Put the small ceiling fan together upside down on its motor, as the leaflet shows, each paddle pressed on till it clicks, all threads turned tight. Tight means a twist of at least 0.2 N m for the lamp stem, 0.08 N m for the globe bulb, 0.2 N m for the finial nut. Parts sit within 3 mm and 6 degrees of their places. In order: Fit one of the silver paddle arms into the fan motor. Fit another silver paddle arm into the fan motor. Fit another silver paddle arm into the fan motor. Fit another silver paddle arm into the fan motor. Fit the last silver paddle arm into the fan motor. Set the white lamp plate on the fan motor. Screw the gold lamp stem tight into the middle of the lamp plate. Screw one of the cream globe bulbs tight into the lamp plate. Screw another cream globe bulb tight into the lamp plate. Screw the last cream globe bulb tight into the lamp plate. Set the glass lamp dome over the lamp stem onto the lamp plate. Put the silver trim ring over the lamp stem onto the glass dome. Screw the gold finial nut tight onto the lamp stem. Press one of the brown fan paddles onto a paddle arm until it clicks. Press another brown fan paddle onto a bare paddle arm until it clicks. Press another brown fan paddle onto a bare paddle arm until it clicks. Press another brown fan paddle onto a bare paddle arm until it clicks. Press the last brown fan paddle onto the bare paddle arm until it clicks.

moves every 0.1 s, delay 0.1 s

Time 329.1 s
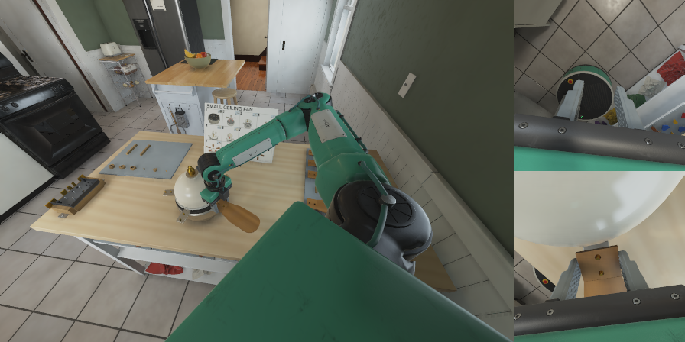C545 R463646342501600501557499582051e546562373 L365596158500600500457500590042e421560088 E453545

R502500500
R502496500
R502495500
hold
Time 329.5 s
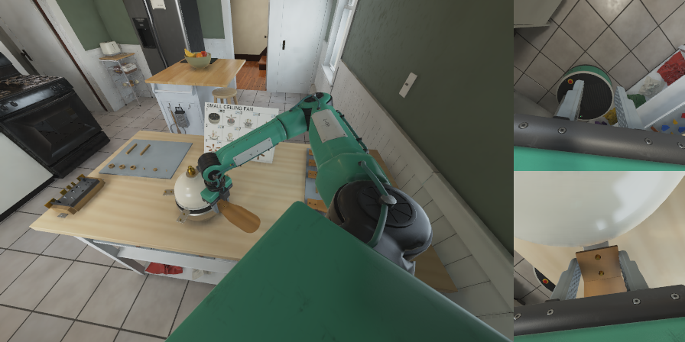C545 R464645341501600501557499582051e547561372 L365596158500600500457500590042e422560087 E453545

hold
hold
R501495500499500500514
hold
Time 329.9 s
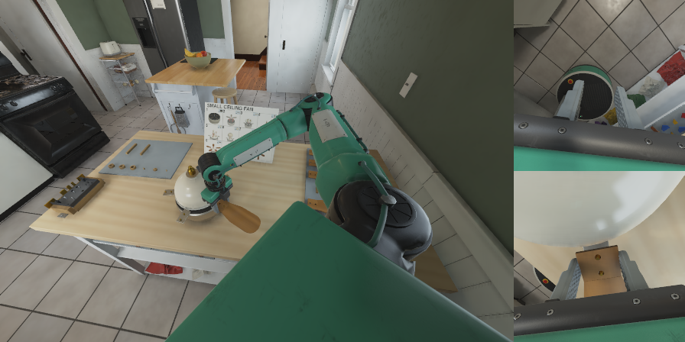C545 R464645341501600501557499582051e547562372 L365596158500600500457500590042e422560086 E453545

hold
R502499499500500500500
R501498500
R501489500
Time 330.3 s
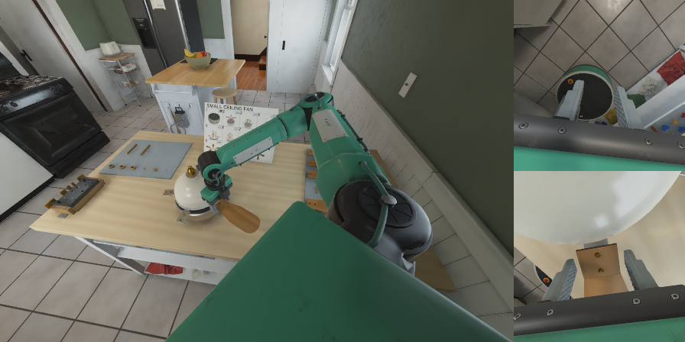C545 R464644341501600500557499582065e547561372 L365596158500600500457500590042e422560087 E453545

R503477501
R512471507500499500500e517485499
R523472515500498500500
R536483525500497500500
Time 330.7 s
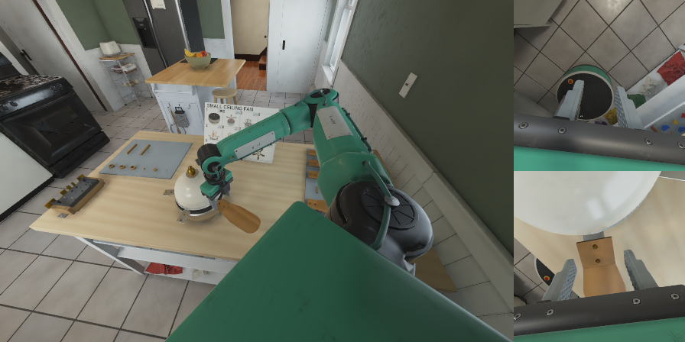C545 R466636343501600500556499583065e551557372 L365596158500600500457500590042e422560087 E453545

R546496533500496500500
R550504536500495500500
R550508536500495500500
R549510535500496499500
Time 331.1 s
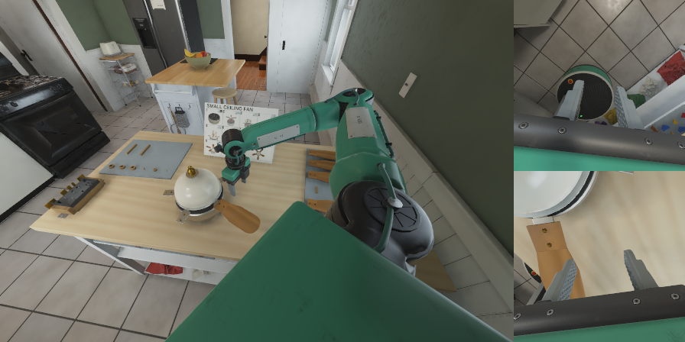C545 R486633357500600500551500586065e580557363 L365596158500600500457500590042e422560087 E453545

R548510534500496499500
R548509535500496500500
R549509535500496500500
R549509534500495500500
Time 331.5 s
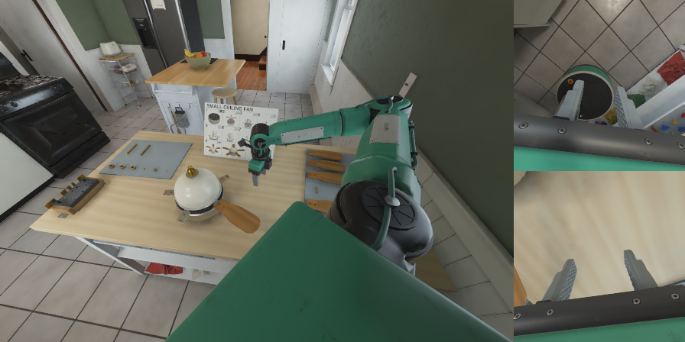C545 R508638373500600499545500589065e597558352 L365596158500600500457500590042e422560087 E453545

R549509535501495500500
R548510535501496500500
R549510535500496500500
R549509535500496500500e514501486
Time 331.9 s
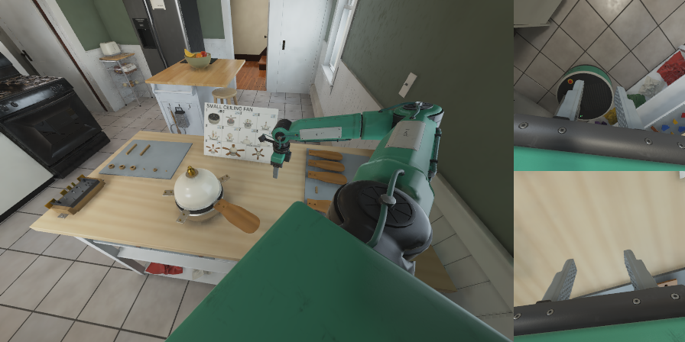C545 R526642386500600500539500592065e605558346 L365596158500600500457500590042e421560087 E453545

R549509534501496499500e512503488 Le499502501
R549509534501495499500e508503492 Le500501501
R548508534500495500500
R549509535500496500500
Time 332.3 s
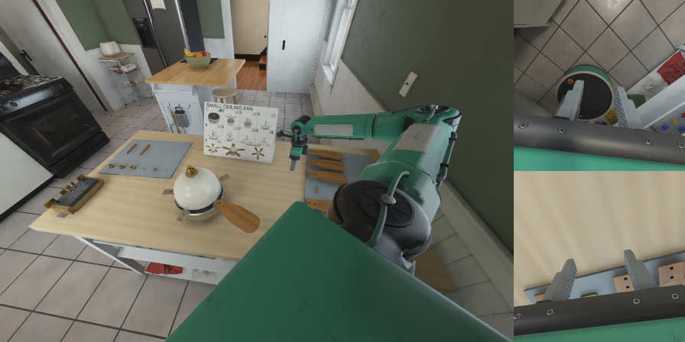C545 R551646403500600499532501595065e610558340 L365595158500600500457500590042e421560087 E453545

R547510533501496500500
R544509531501496500500
R539507528500496500500
R531505522500497499500
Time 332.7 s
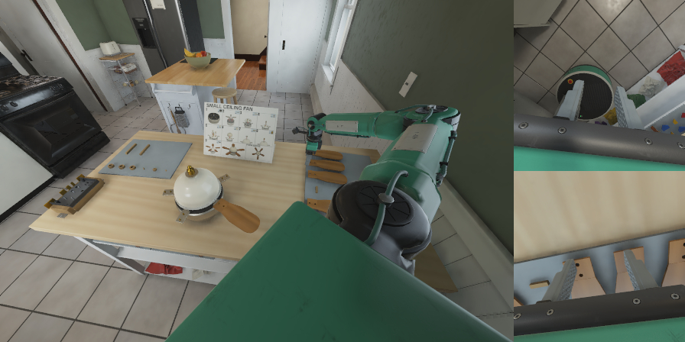C545 R571651417500600499526501596065e608558342 L365595158500600500457500590042e421560087 E453545

R522503515501498499500
R512501508
hold
hold
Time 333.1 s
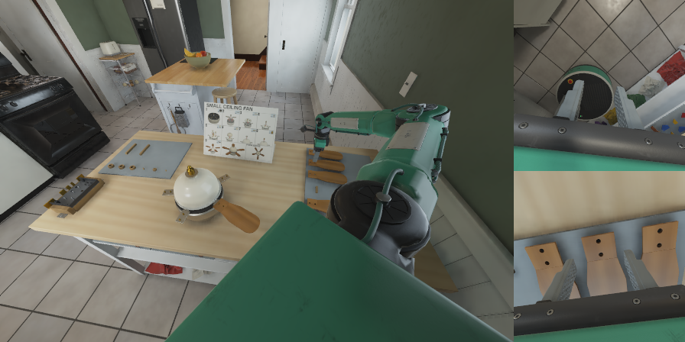C545 R579652423500600499524501597065e607558344 L365595158500600500457500590042e421560087 E453545

hold
hold
hold
R500499498
hold
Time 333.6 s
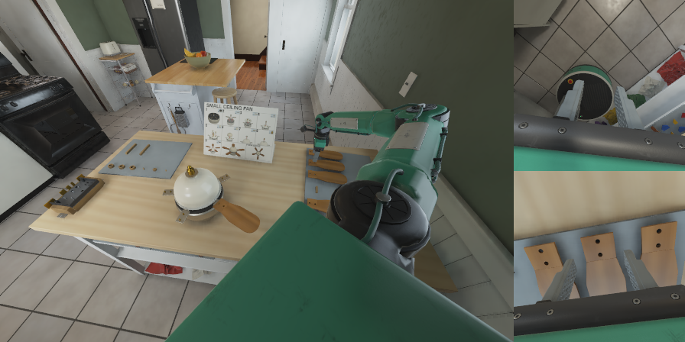C545 R579652423501600499524500597065e607558344 L365595158500600500457500590042e421560087 E453545

hold
hold
R499506499
R499515499
R499520499
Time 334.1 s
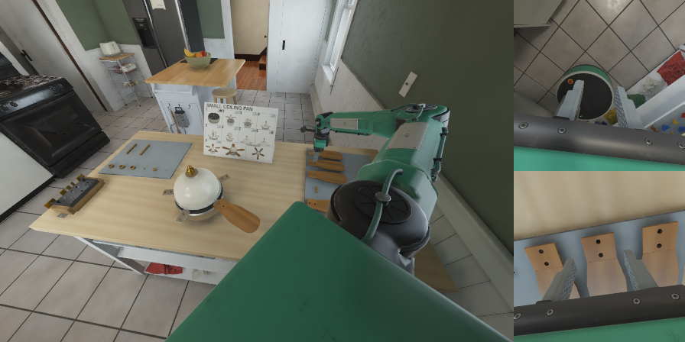C545 R579654423501600499524500597065e605559345 L365595158500600500457500590042e421560087 E453545

R500520500
R500517500
R501514499
R501507498
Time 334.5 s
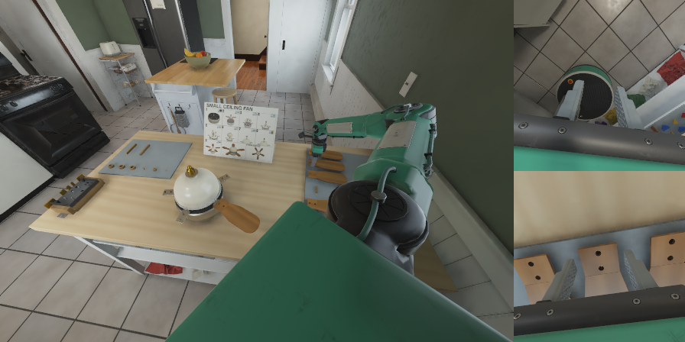C545 R579663423501600499524501597065e602560348 L365595158500600500457500590042e421560087 E453545

hold
hold
hold
R500499499500500501460
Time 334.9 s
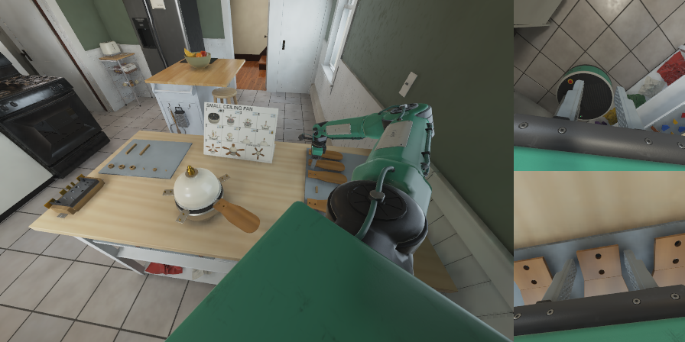C545 R579664423501600499524500597065e602560348 L365595158500600500457500590042e421560087 E453545

R500499499500500501460
R500499499500500500460
hold
hold
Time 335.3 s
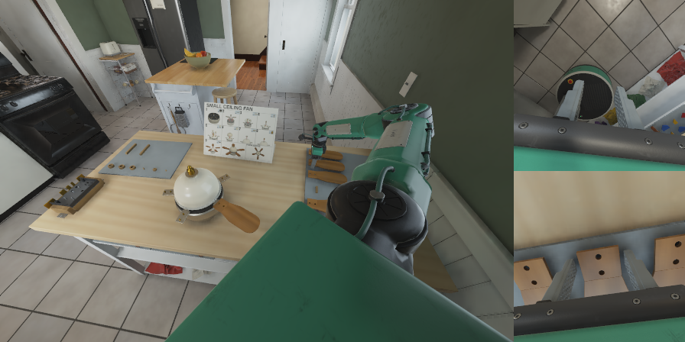C545 R578664423500600499524501597057e602560348 L365595158500600500457500590042e421560087 E453545

R501498499500500500460
R501498499500500500490
R501499499500500500490
R500499499500500500490
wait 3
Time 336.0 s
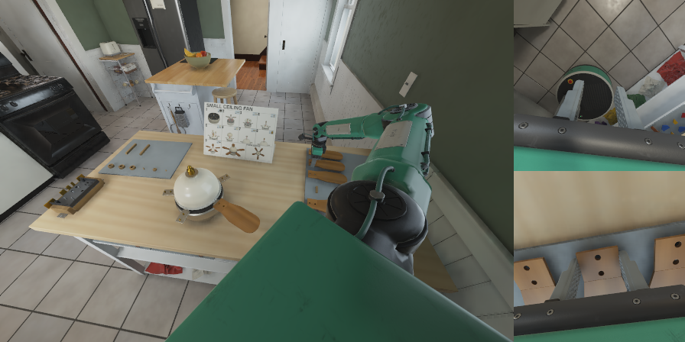C545 R578664423500600499524501597051e602560348 L365595158500600500457500590042e421560087 E453545

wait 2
R501487499
R498476498
R488468493500497500500
R475466489500494500500
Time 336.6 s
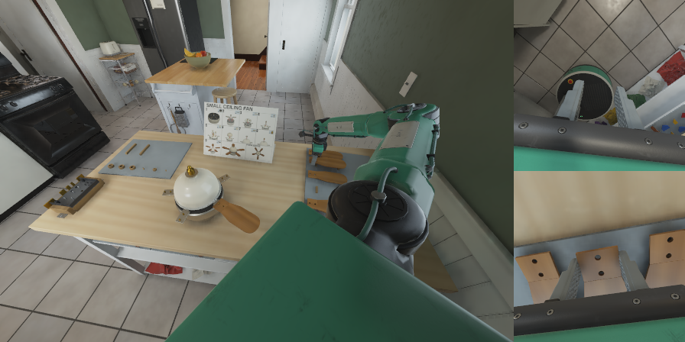C545 R577658423500600499523501597051e604559346 L365595158500600500457500590042e421560086 E453545

R461474483500492500500
R450484479500489500500
R446488478500488500500
R446489478500488500500
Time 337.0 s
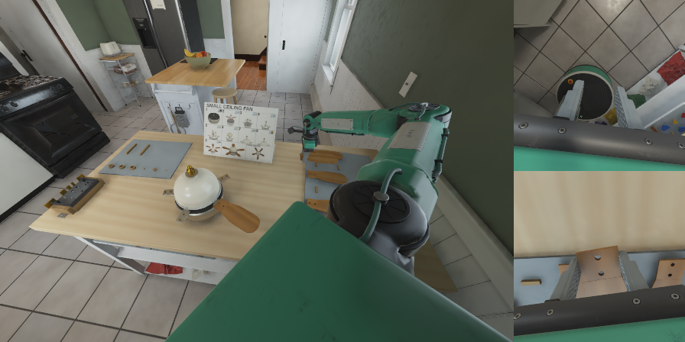C545 R559648416500600500509500600051e607558344 L365595158500600500457500590042e421560087 E453545

R447489477499488500500
R447488477500488500500
R447488478500488500500
R447489478500488500500
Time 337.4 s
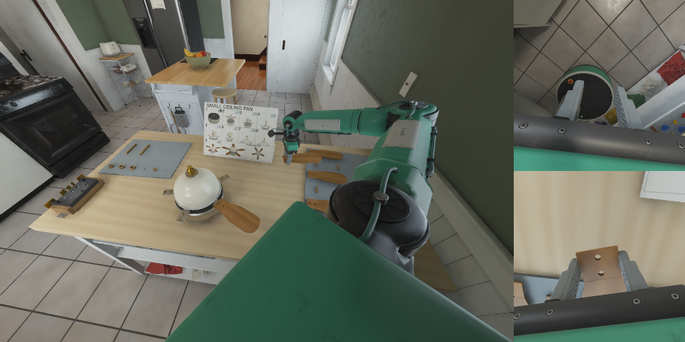C545 R535643407501600500491500600051e602558348 L365596158500600500457500590042e421560087 E453545

R447489477500488500500e476500518
R447489477499488500500e474499519 Le499500500
R446489477499488501500e470499520
R447488478500488501500e467500519
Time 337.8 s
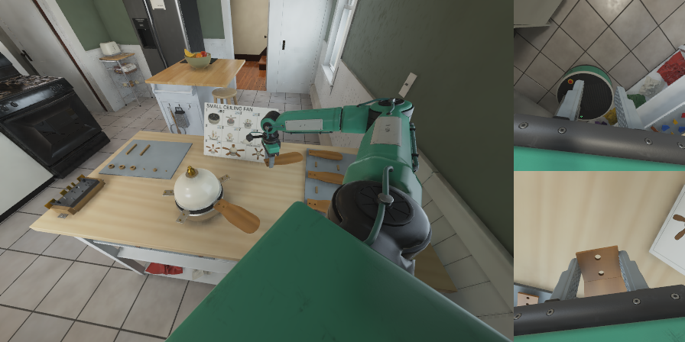C545 R508638396501600499470501596051e589559358 L365596158500600500457500590042e421560087 E453545

R447488478500488500500e464499519
R448489478500488500500e462500518
R448491478500488500500e459500517
R447493478500488500500e456499516
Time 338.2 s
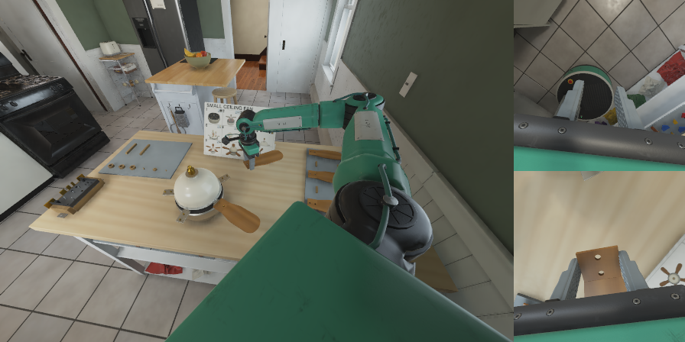C545 R488634388501600500455501589051e577559364 L365596158500600500457500590042e422560087 E453545

R451498479500489500500e457501513
R457503481500491501500e460502510
R467506486500493501500
R478507490500495500500
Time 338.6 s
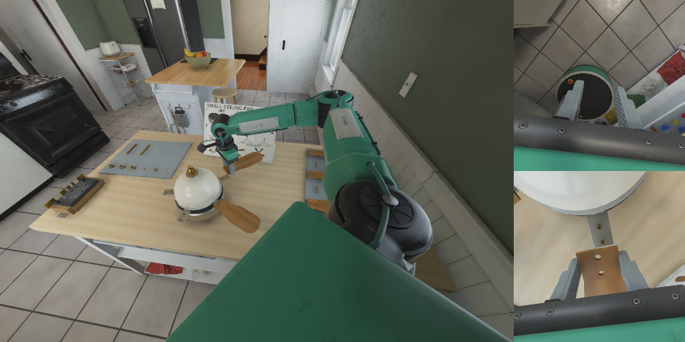C545 R466635380501600500441501581051e556559371 L365596158500600500457500590042e422560087 E453545

R490504494500497500500
R498501498
hold
hold
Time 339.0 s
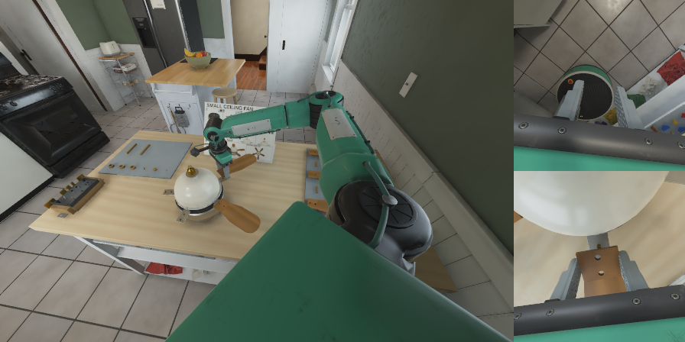C545 R463636378501600500439501579051e553560371 L365596158500600500457500590042e422560087 E453545

hold
hold
R501499500
R502499501
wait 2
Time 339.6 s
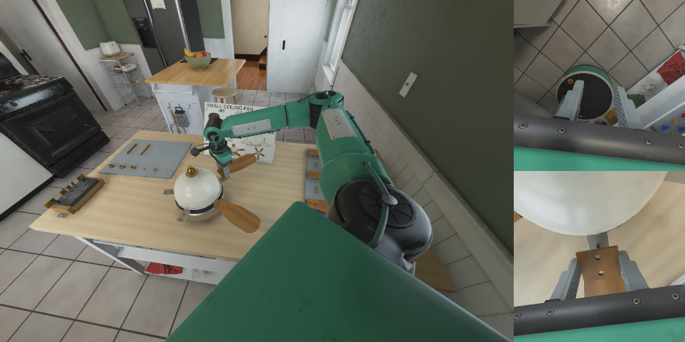C545 R463636379501600499439501579051e553560371 L365596158500600500457500590042e422560087 E453545

hold
R501491499498500503500
R500485498494500507500
R500490498489501513500
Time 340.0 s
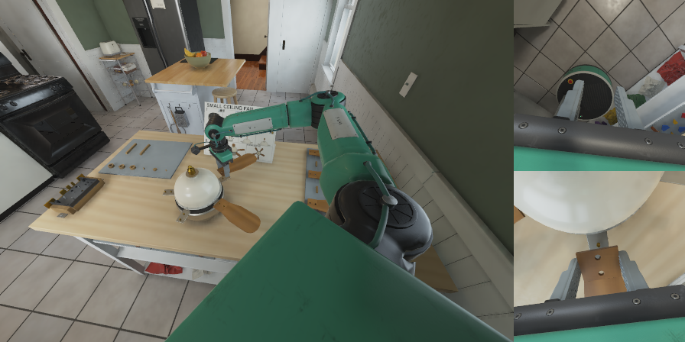C545 R463634379498600497439501579051e554560371 L365596158500600500457500590042e422560086 E453545

R500499499484501518500
R500502499485501517500
R500502499489501513500
R500501500494500507500
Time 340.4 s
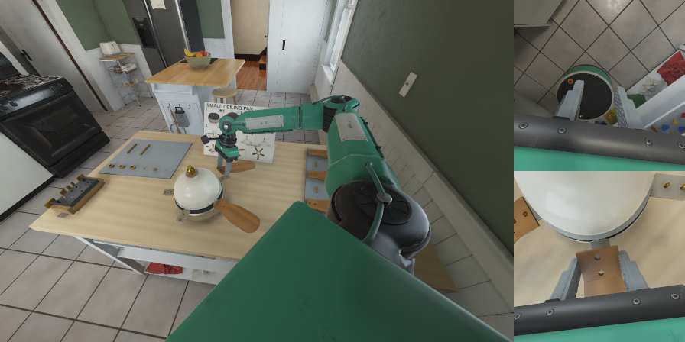C545 R462634378473593476440503580051e565563368 L365595158500600500457500590042e422560086 E453545

hold
R500499499
hold
hold
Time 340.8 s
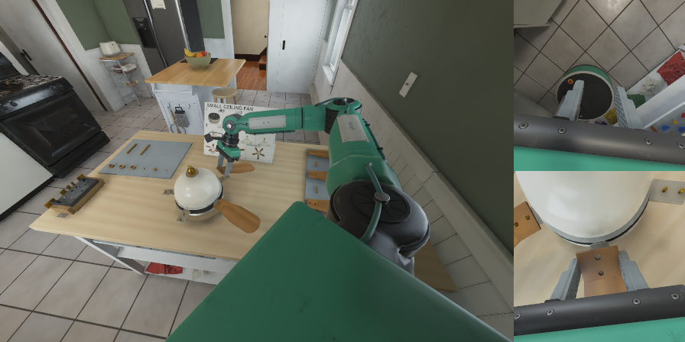C545 R462634378471592474439503579051e566564368 L365596158500600500457500590042e422560087 E453545

R502498500504500496500
R502498500508500491500
R501502499512500486500e478490506
R501506499515500482500
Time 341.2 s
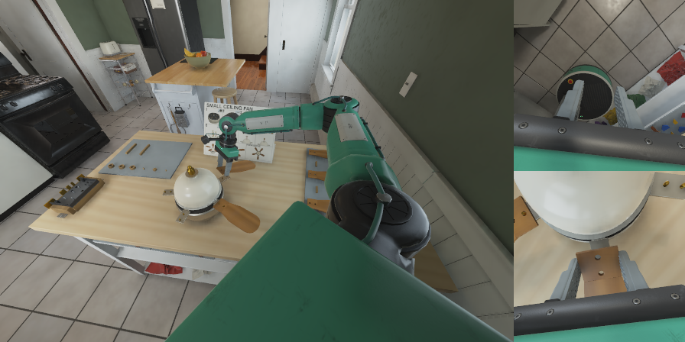C545 R462634378480596481440503580051e564563369 L365596158500600500457500590042e422560086 E453545

R501505501514500484500
R502504501511499488500
R502502500506499493500
R502500500502500498500
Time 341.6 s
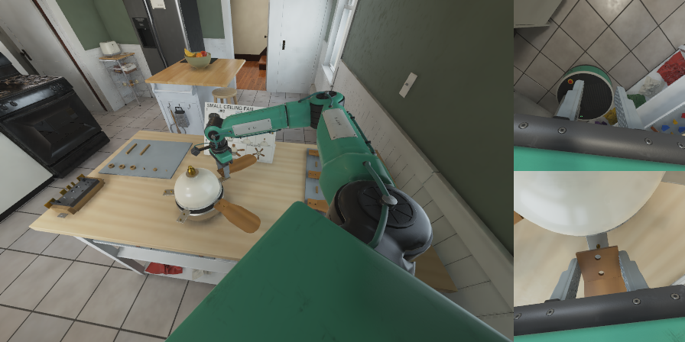C545 R463637379502600500439501579051e552560372 L365596158500600500457500590042e422560087 E453545

hold
hold
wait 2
R501500499
R501500498
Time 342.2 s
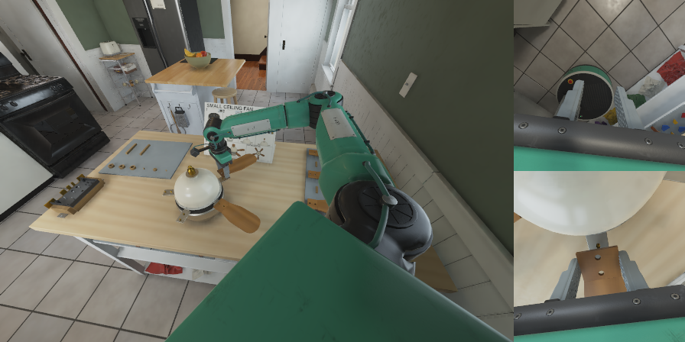C545 R463637379502600500439501580051e552560371 L365596158500600500457500590042e422560087 E453545

hold
hold
hold
R501506500
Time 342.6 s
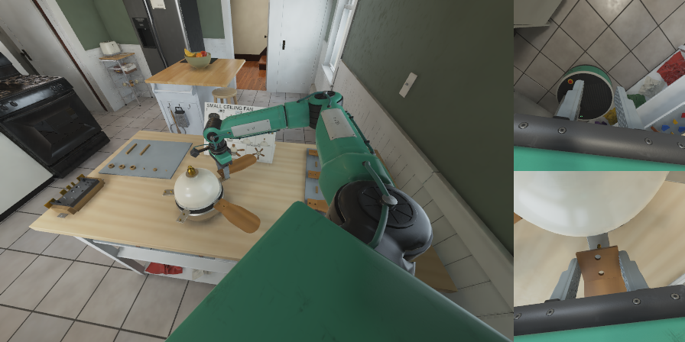C545 R463637378501600500439501580051e552560371 L365596158500600500457500590042e422560087 E453545

R501513501
R501515501
R501513500
R501511500
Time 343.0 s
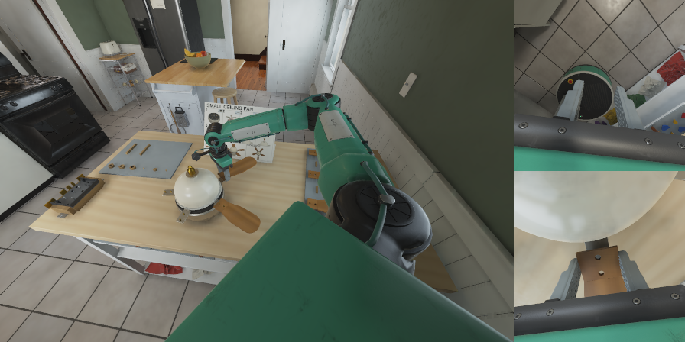C545 R463642379502600500439501580051e551562371 L365596158500600500457500590042e422560087 E453545

R501508500
R501504499
hold
R501501500499500500500
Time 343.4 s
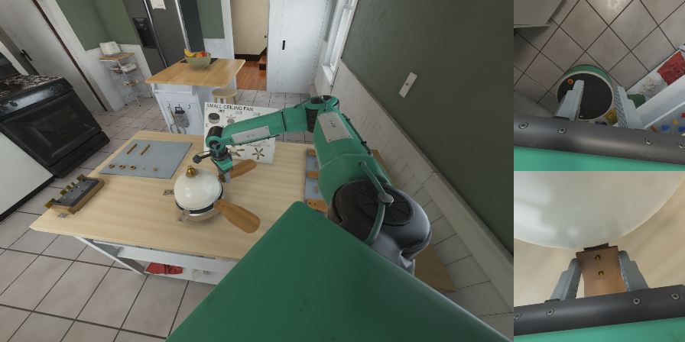C545 R462645379501600500439501580051e551563372 L365596158500600500457500590042e422560087 E453545

hold
hold
R501504499
R501507499
R501510499
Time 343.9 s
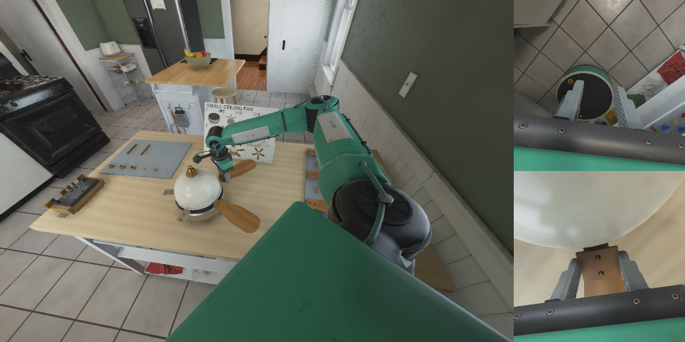C545 R462645379501600500440501580051e551563372 L365596158500600500457500590042e422560087 E453545

R501512499
R501513499
R501511500
R501508500
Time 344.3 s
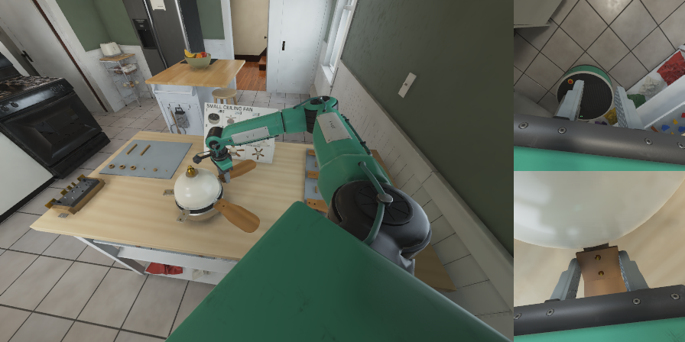C545 R462646380501600500439501580051e550564373 L365596159500600500457500590042e421560088 E453545

R501504500
R501500499
R501496499
R501495499
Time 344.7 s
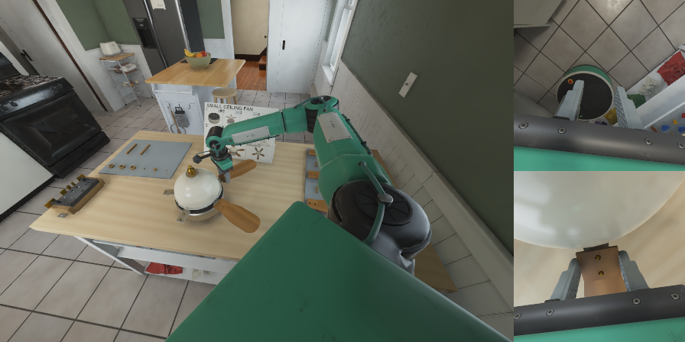C545 R463645379501600500439501580051e551563371 L365596158500600500457500590042e422560087 E453545

hold
hold
R500495499499500500514
hold
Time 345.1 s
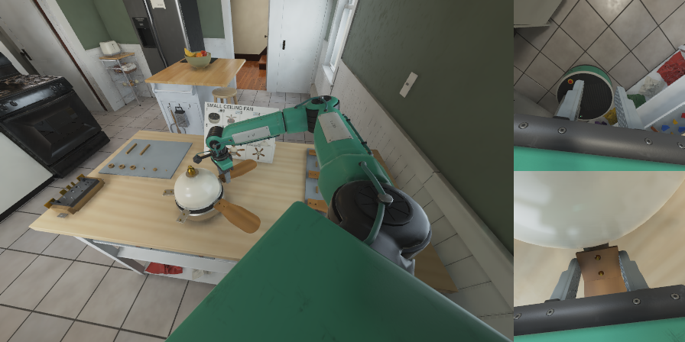C545 R463645378501600500439501580052e552563371 L365596158500600500457500590042e422560086 E453545

hold
R502501500
R502495500
R502482500
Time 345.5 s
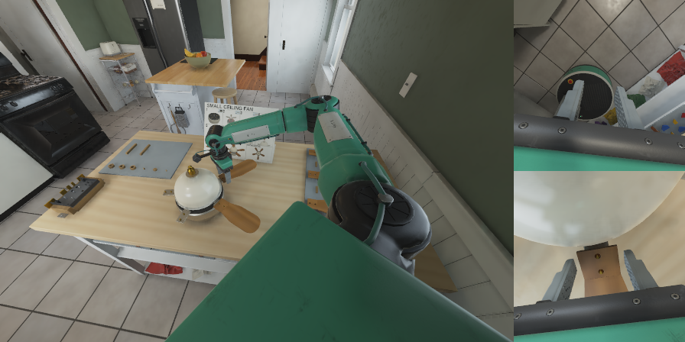C545 R463644379501600499440502580065e551563372 L365596158500600500457500590042e422560087 E453545

R508472498500502500500e510488499
R520469494500505500500e522487497 Le499499500
R536477491500509500500e535489494
R551490488500513500500
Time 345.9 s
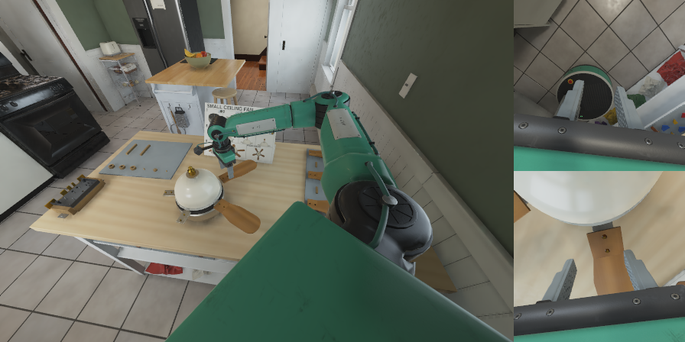C545 R468633377501600499444501583065e557559371 L365596158500600500457500590042e423559086 E453545

R559500487500515500500
R561506486500515500500
R560509486500515500500
R559512486500515499500
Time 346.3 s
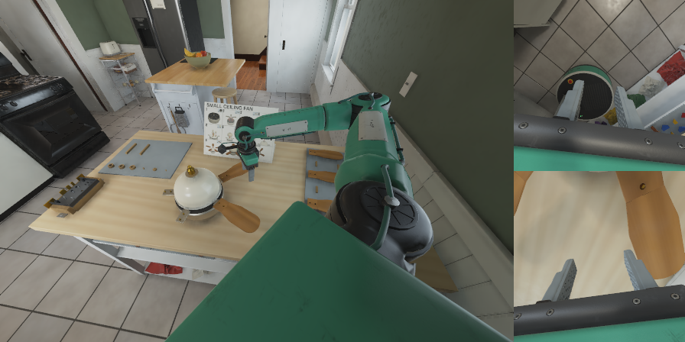C545 R493633371500600500464500593065e580558363 L365595158500600500457500590042e422560087 E453545

R557514486500515499500
R557516486500515500500
R558516486500515500500
R559516486500514500500
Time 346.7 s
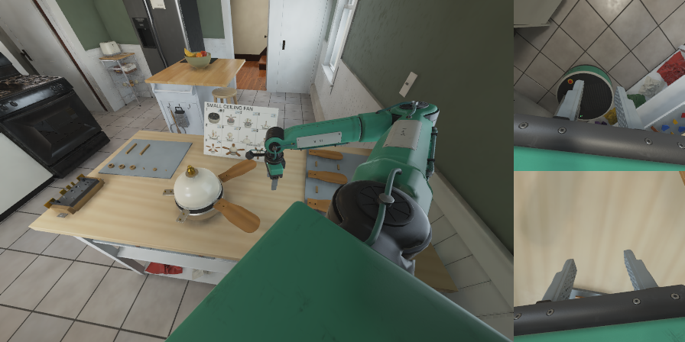C545 R518639365500600500486500599065e603558348 L365595158500600500457500590042e421560087 E453545

R559516486500514500500e541494455
R559516486500515500500e537495452
R555514487500514500500e533494452
R552514487500513500500
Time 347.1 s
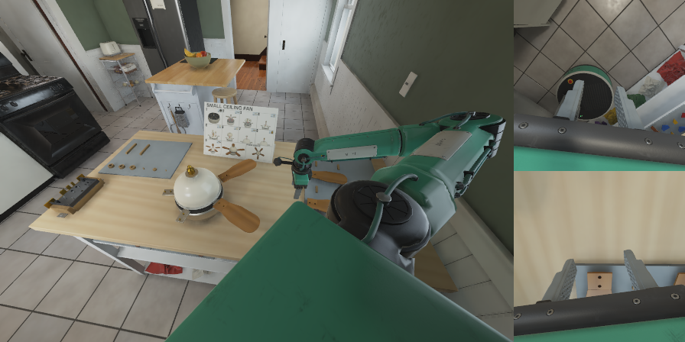C545 R546647358500600500511500599065e623555322 L365596158500600500457500590042e421560087 E453545

R543512489500511500500
R532508492500509500500
R520505496500505500500
R509502498
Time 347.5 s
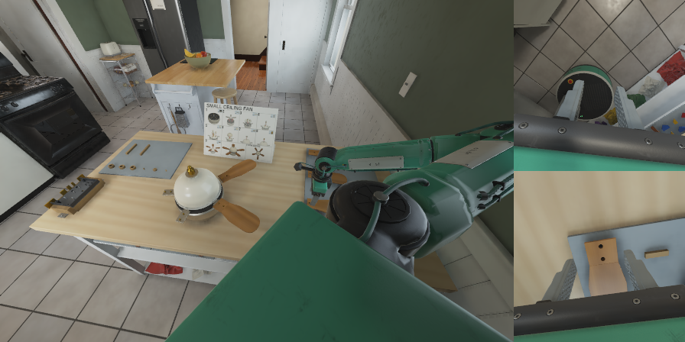C545 R561652354500600500524500597065e629552310 L365596158500600500457500590042e421560087 E453545

hold
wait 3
R500500500
R499500501
hold
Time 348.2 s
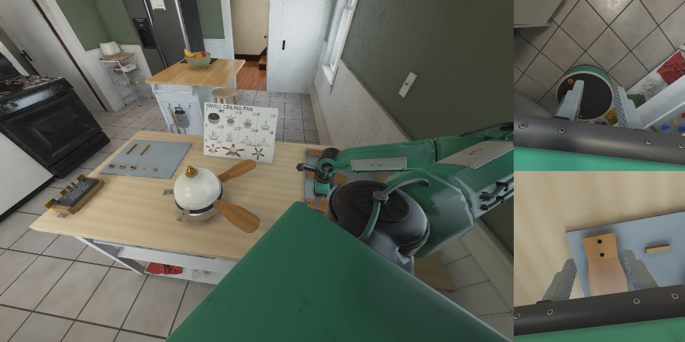C545 R561652354500600500524500597065e629552310 L365596158500600500457500590042e421560087 E453545

hold
R500499500500501500500
hold
R501501500
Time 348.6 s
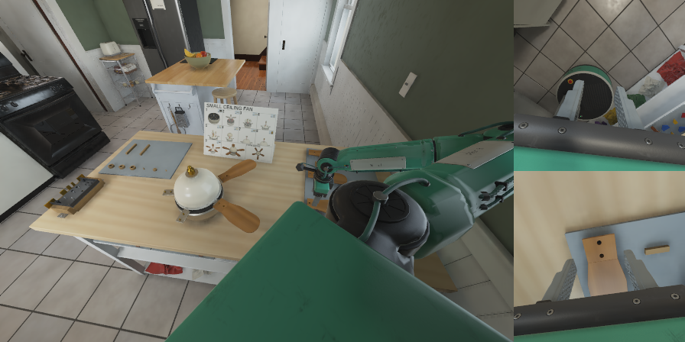C545 R561652354500600500524500597065e629552310 L365596158500600500457500590042e421560087 E453545

R501508500e499503503
R501515500e496505508
R501520501e494505512
R501522501500500499500e494504514
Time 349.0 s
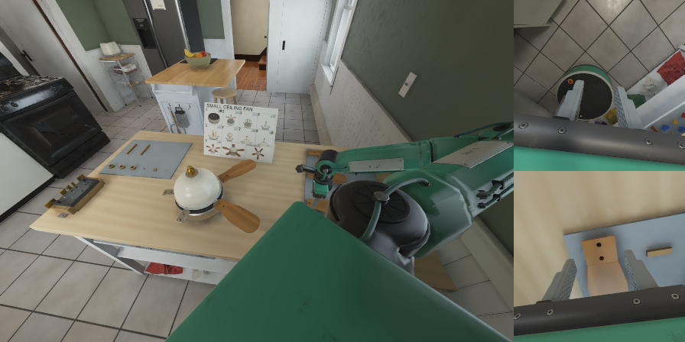C545 R561655354500600500525500597065e629553312 L365596158500600500457500590042e421560087 E453545

R501519500
R500514500500500500500
R500508499
hold
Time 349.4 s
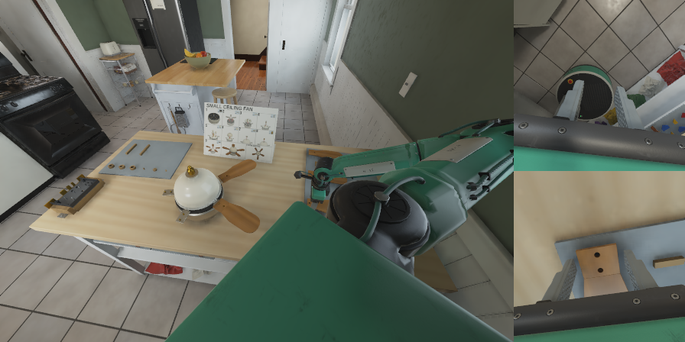C545 R561664354500600499525501597065e626554318 L365596158500600500457500590042e421560087 E453545

hold
R500499499500500500460
R500499499500500500460
R501499500500500500460
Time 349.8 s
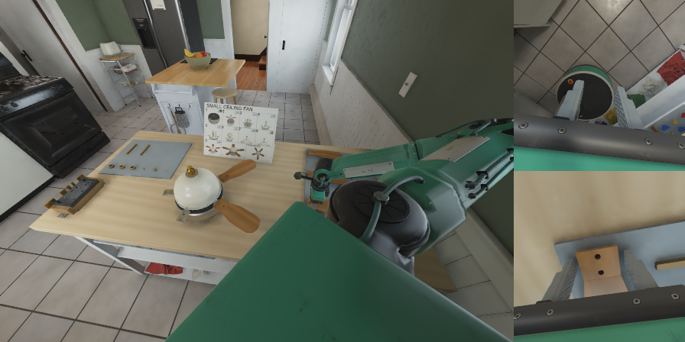C545 R561664354500600499525500597059e626554318 L365596158500600500457500590042e421560087 E453545

R501499500500500500490
R500500500500500500490
R500500500500500500490
hold
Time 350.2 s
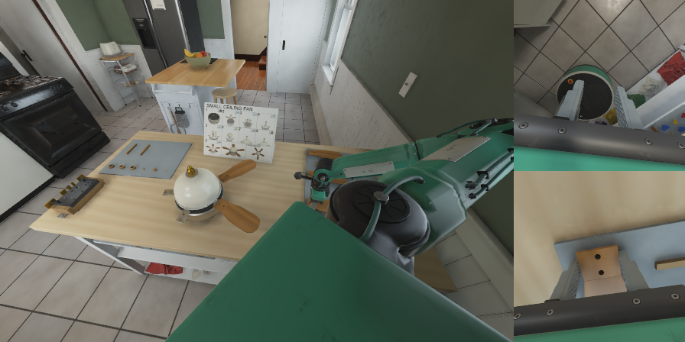C545 R561664354500600499525501597051e626554318 L365596158500600500457500590042e421560087 E453545

hold
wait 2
R500487499
R497473500500499500500
R486465503500493500500e503500493
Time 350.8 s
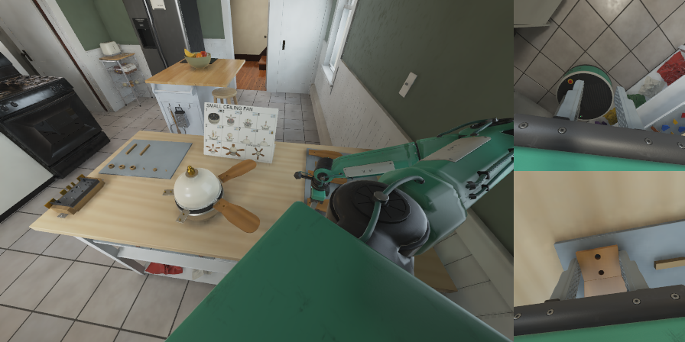C545 R561662354500600499525501597051e626554316 L365596158500600500457500590042e421560087 E453545

R471462506500486500500e495504508
R456467510500480500500e485507527
R446474514500476500500e476508542
R441477515500474500500e469509549
